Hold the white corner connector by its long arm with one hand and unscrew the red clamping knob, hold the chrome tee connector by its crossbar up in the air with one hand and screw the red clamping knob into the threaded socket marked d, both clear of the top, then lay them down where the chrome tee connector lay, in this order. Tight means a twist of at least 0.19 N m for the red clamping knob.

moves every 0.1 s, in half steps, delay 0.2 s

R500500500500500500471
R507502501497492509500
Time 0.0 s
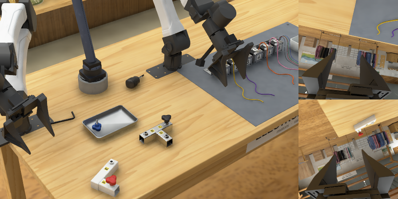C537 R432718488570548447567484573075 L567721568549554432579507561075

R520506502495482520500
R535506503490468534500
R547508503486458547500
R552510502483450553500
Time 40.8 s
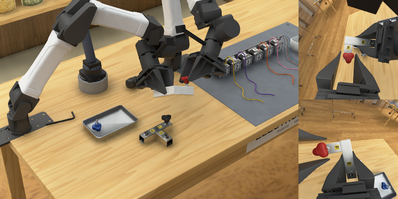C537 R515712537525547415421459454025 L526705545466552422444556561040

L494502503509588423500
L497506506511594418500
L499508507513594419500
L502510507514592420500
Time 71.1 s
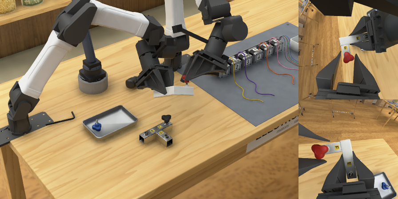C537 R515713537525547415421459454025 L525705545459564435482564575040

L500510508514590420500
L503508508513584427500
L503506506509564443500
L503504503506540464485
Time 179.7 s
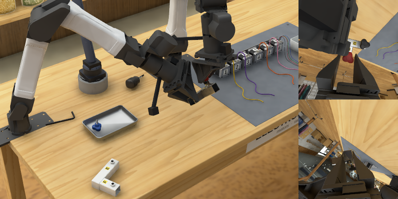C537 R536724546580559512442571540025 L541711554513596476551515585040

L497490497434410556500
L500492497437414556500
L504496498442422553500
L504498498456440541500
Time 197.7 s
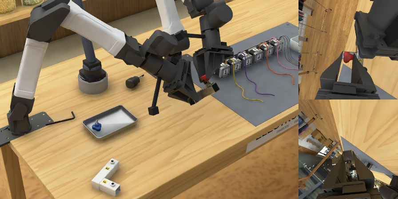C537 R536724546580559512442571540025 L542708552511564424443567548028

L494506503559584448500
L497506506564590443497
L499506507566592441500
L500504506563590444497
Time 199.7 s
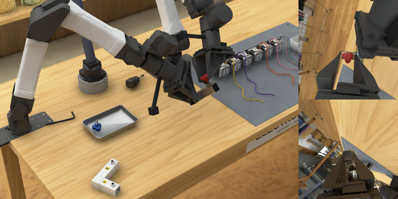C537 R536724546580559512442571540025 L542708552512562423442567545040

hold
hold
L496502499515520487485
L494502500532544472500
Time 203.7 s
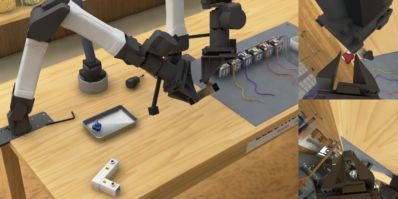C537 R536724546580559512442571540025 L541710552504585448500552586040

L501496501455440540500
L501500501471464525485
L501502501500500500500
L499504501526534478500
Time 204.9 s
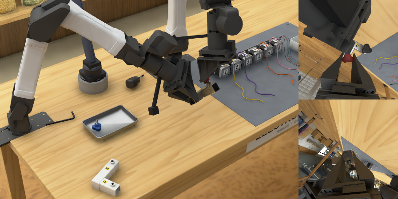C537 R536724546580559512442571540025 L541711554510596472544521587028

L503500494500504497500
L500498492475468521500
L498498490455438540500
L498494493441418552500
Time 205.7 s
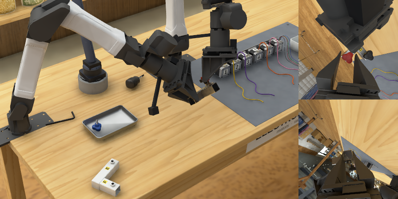C537 R536724546580559512442571540025 L542710552503586448500552586040

L503498500455440540500
L500500503473462526485
L501502501499498501500
L496504502525534479500
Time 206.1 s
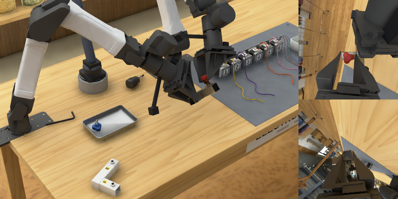C537 R536724546580559512442571540025 L542709552510565424446568550040

L493506502547564459500
L494506503560582447500
L497506506567592442496
L499506507566592444500
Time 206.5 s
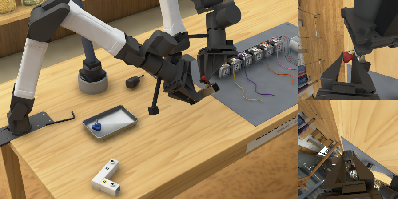C537 R536724546580559512442571540025 L542709552505577436474563574028

L502506507563588447500
L503504506558580450500
L503502503545564460500
L501502501530544473512
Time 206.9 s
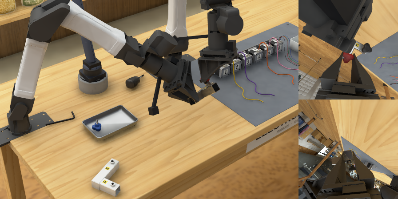C537 R536724546580559512442571540025 L542711553511595472544520587028

L500502500515524487500
hold
L500500497500502500500
hold
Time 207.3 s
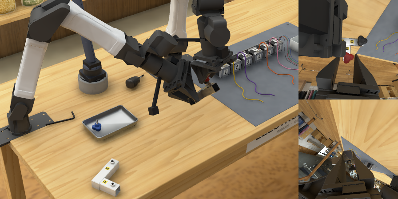C537 R536724546580559512442571540025 L542711554521597486567496574040

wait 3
L498498496485480513500
L497496494470458527500
L496494496452434543500
L497494494441420552500
L498492496434412556500
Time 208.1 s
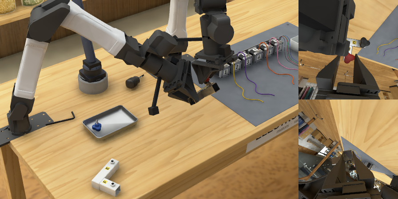C537 R536724546580559512442571540025 L542711553515597479556509582040

L497490494434410556500
L498492496437414556500
L503494497442422553500
L503498500456440541500
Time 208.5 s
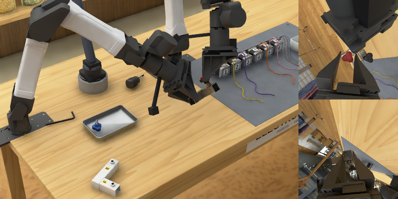C537 R536724546580559512442571540025 L542709552504583444491556582040

L501500501471462525485
L501502501500498500500
L497502500523534478500
L493506502545564460500
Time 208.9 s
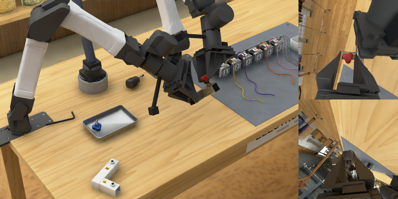C537 R536724546580559512442571540025 L542708552511564424444567548038

L492508503559582448500
L495508506566592444496
L497508509567594442500
L500506508565588445500
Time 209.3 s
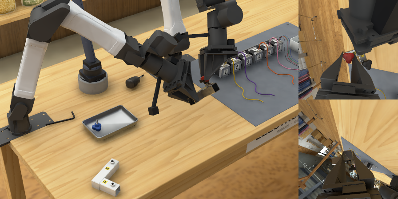C537 R536724546580559512442571540025 L541709552504580440483560578028

L504504507558580450500
L504502504547564459500
L503500503529540475512
L501498499501502499500
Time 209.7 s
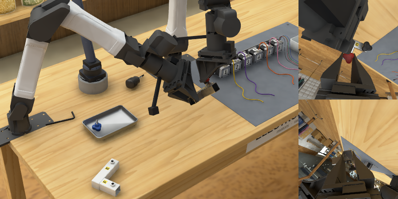C537 R536724546580559512442571540025 L541711553513596476551515585028

L500496494475468521500
L497496492453438538500
L497496494441420552500
L498494496436410557500
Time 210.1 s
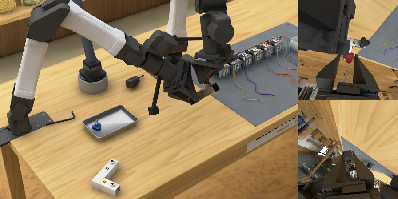C537 R536724546580559512442571540025 L542710553515597479556509582040

L501492496434410556500
L501492496435414555500
L501494499442422550500
L501498501456440541500
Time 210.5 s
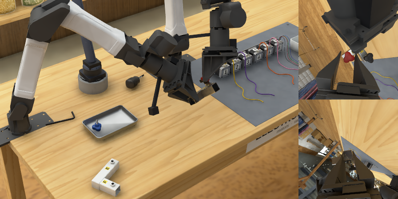C537 R536724546580559512442571540025 L542709552504583444491556582040

L501500501473462526485
L500504500499500501500
L497504500523534478500
L493508502547564459500
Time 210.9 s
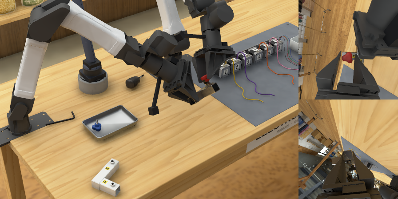C537 R536724546580559512442571540025 L542708552511564424444567548034

L496508504559580448500
L497508506566590444496
L500508506567592442500
L503506506563588444500
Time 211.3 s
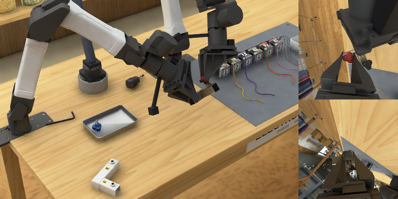C537 R536724546580559512442571540025 L541709552504580440483559579028

L506506505556580448500
L506502503544562459500
L506500503527540474512
L501498499501504499500
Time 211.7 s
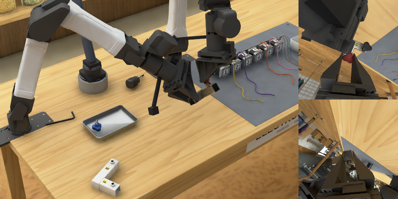C537 R536724546580559512442571540025 L541711553513596476551514585028

L500498494475468521500
L498496493453438538500
L497494494438418552500
L497490494434412556500
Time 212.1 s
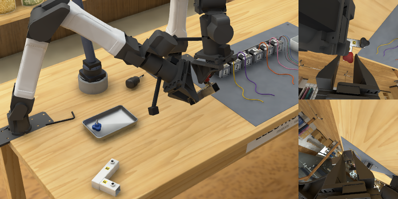C537 R536724546580559512442571540025 L542711553515597479556509582040

L498492496434410559500
L500494497437414556500
L501496499444422552500
L501496499455440540500
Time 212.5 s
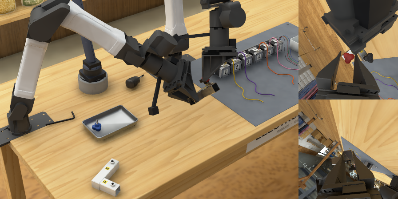C537 R536724546580559512442571540025 L541709552504583444491556582040

L503498500471462525485
L501502501499498501500
L497504500525532479500
L493506502547564459500
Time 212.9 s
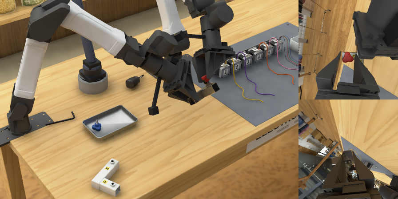C537 R536724546580559512442571540025 L542708552511564424444568548034

L496506504559582448500
L497506506566592444496
L499506507566592444500
L502506507563586444500
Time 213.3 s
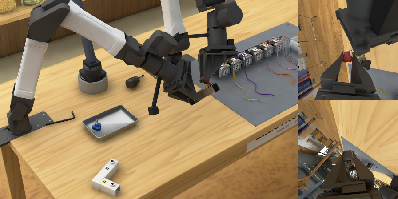C537 R536724546580559512442571540025 L541709552504580441484559579028

L503504506558580450500
L503504503545562460500
L501502499529540475512
L500500494501502499500
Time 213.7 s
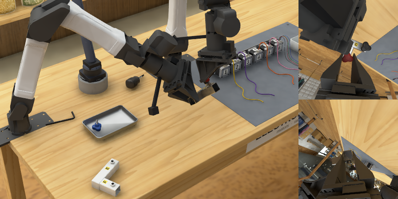C537 R536724546580559512442571540025 L541711554513596476551514585028

L498498493474468522500
L496498493453438541500
L496494496440418553500
L498492496434410556500
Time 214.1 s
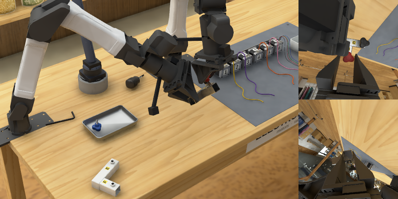C537 R536724546580559512442571540025 L542711553516597479556509582040

L500490494434410556500
L500494494437414556500
L501496496442422553500
L501498499456440541500
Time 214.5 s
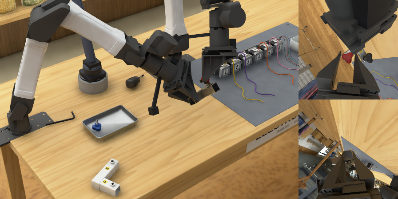C537 R536724546580559512442571540025 L541709552504583444491556582040

L501498501470460527500
L504500501485478513500
L500502500493492504500
hold
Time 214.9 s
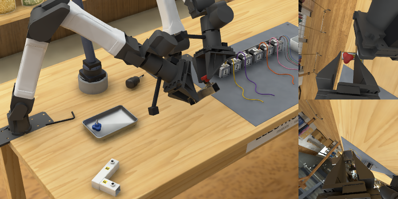C537 R536724546580559512442571540025 L542708551511564424443567547040

hold
L499502501515520487485
L499504501532542472500
L496504502549568459500
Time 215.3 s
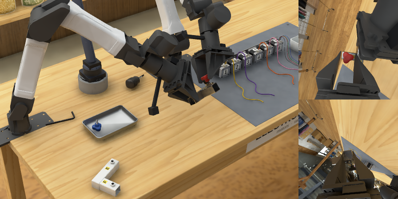C537 R536724546580559512442571540025 L542709551513562422440567543040

L496504502558582450500
L499504504566590444496
L502504504564590443500
L503502506562586445500
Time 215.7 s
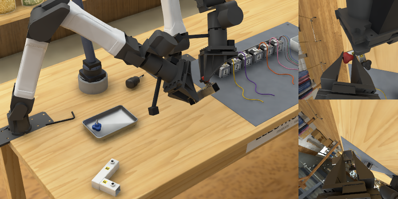C537 R536724546580559512442571540025 L541710552503580441484559579028

L502502504558580450500
L503502503542562460500
L501500499526540475512
L498498496500504500500
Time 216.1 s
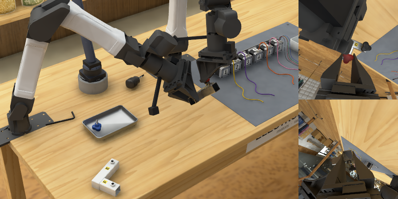C537 R536724546580559512442571540025 L542711554513596477551514585028

L498498493475468521500
L496496493453438541500
L497494494441420552500
L500490494434412556500
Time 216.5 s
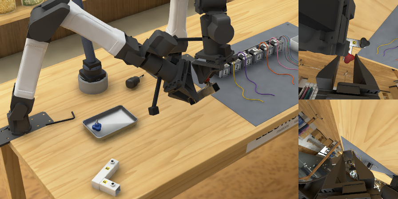C537 R536724546580559512442571540025 L542711553515597479556509583040

L500490494433408558500
L501490496436412557500
L501494499442420553500
L501498501455440540500
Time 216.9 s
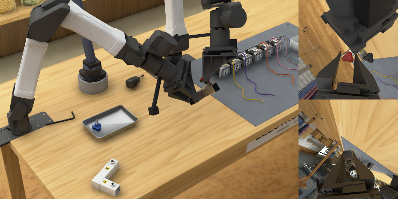C537 R536724546580559512442571540025 L542709552504583444491556583040

L501500501473464524485
L500502500499500501500
L499504501525532479500
L494508503548564460500
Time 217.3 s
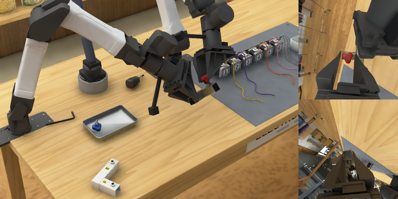C537 R536724546580559512442571540025 L542708552511564424444567548032

L496508504559582448500
L497510506566588444496
L500510508564590443500
L502508507564588443500
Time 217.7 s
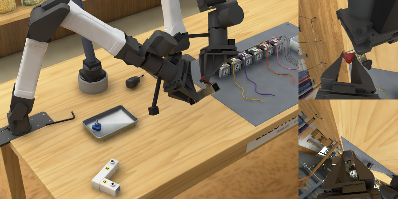C537 R536724546580559512442571540025 L541709552503580441484559579028

L504506507559580448500
L504504504547562459500
L503502500530540473512
L500500497501502499500
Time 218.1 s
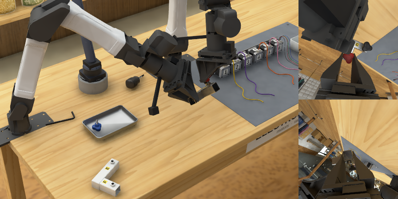C537 R536724546580559512442571540025 L541711553513596475551515585028

L500498494475468521500
L497496494452438540500
L497494494440418550500
L497492497436412557500
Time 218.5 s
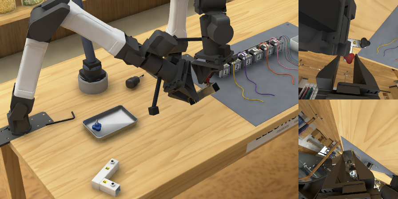C537 R536724546580559512442571540025 L542711553515597479556509582040

L498492496434410559500
L501494496437414556500
L503494497442422550500
L503496500455440540500
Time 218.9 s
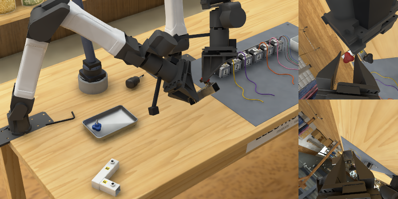C537 R536724546580559512442571540025 L541709552503583444490556582040

L501500501473462526485
L500502500499500501500
L500504500526534478500
L494508503547564459500
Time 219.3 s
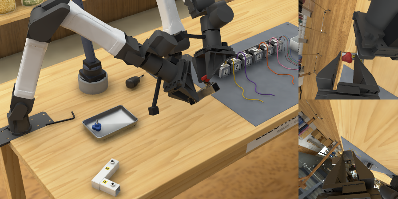C537 R536724546580559512442571540025 L542708552511564424444567548034

L496508504559582448500
L497508506567590442496
L500506506567592440500
L503504506563588444500
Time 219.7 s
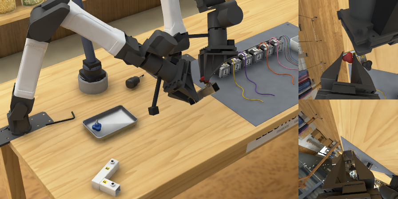C537 R536724546580559512442571540025 L541709552503580440482560578028

L503504503558580450500
L504502501544562459500
L504500498527542474512
L503498494499504499500
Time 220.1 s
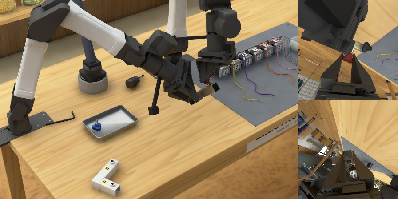C537 R536724546580559512442571540025 L541711553512596476550514585028

L500498492474468519500
L497496492453436538500
L497494494440418553500
L500492494434412556500
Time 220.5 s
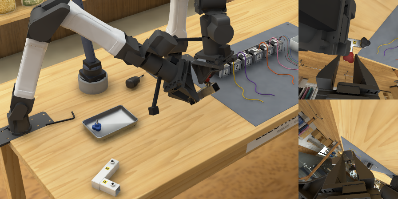C537 R536724546580559512442571540025 L542711553516597479556509582040

L501492496434410556500
L501492496437414556500
L501496499444422552500
L503498500455440540500
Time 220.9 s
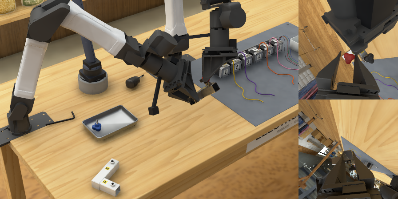C537 R536724546580559512442571540025 L542709552504583444491556582040

L503500503471462525485
L500502503499500501500
L499504501525534479500
L496506502545564460500
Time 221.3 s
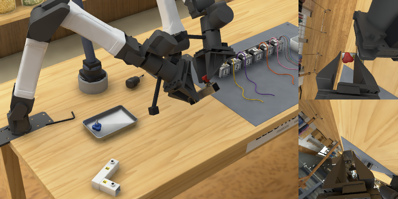C537 R536724546580559512442571540025 L542708551511564424444567548038

L494506503559580448500
L499506504564590443497
L502504504566590441497
L503504503562586445500
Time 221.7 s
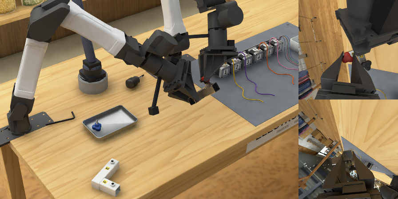C537 R536724546580559512442571540025 L541710552503580441484559579028

L504502501558580450497
L504500498545562460497
L501500496529542472512
L500498492512520487500
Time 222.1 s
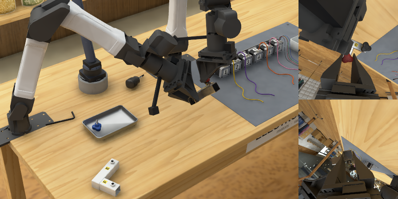C537 R536724546580558512442571540025 L542711554513596477551514585028

L498498493501506496500
hold
hold
L500500497488484510500
